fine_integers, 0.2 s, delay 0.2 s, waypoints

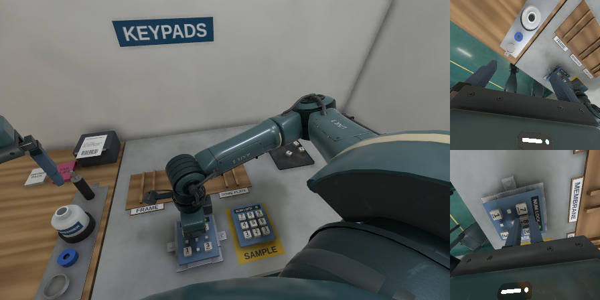R 336 -149 47, 1 0 -100, 90 -43 1, 17. L 450 95 273, 0 0 -100, 0 -100 0, 110. Base. Head -39 42. Camera 92 -52 540, 58 -46 -67, -62 -78 0
33586,-14883,4653,26550,16697,145,1666,45044,9497,27340,31412,4,31,11000,0,0,0,-6744,7336

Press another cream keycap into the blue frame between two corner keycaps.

33585,-14892,4561,26608,16666,37,2266,45204,9456,27332,31416,5,-4,11000,22,-17,9,-6737,7332
